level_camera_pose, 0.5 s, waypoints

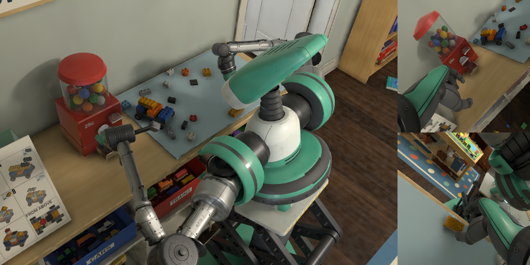R 220 1070 1204, -1 100 1, 73 1 -68, 29, tips 15 16 124, 15 77 125, 6 43 74, -10 40 66, -21 39 60. L -182 961 815, 1 100 1, 44 1 -90, 29, tips 15 -17 124, 15 -77 126, 6 -44 74, -10 -40 66, -22 -39 59. Base. Camera 1140, 5 72 69, 100 -6 0
R555768551499600501573501432029t500500500i500500500m500500500r500500500l500500500 L455740454501600501544501410029t500500500i500500500m500500500r500500500l500500500 B500500500

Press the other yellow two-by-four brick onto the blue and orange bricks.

R555770551500600501573501432029m500500499l501500499 L454740454501600501544500410029t500500501
